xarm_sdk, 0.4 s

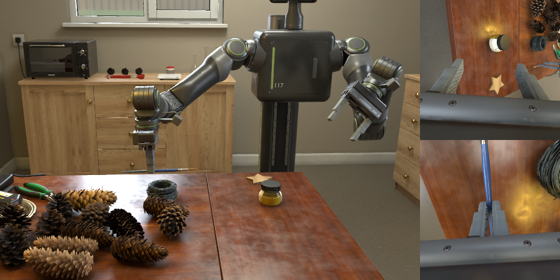R 547 -527 60, 1 4 -100, 100 -4 1, 6. L 625 8 201, 31 -65 -70, -13 -76 64, 75. Camera 1748 -437 498, -96 7 -28, 7 100 1
right.set_servo_cartesian([546.7, -527.4, 59.9, 179.4, -2.3, 87.7])
right.set_gripper_position(49)
left.set_servo_cartesian([624.6, 7.8, 201.1, 137.5, -18.8, 6.3])
left.set_gripper_position(582)

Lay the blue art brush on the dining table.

right.set_servo_cartesian([541.2, -535.4, 13.8, 179.8, -1.3, 90.0])
right.set_gripper_position(45)
left.set_servo_cartesian([625.0, 7.9, 200.9, 137.5, -18.7, 6.4])
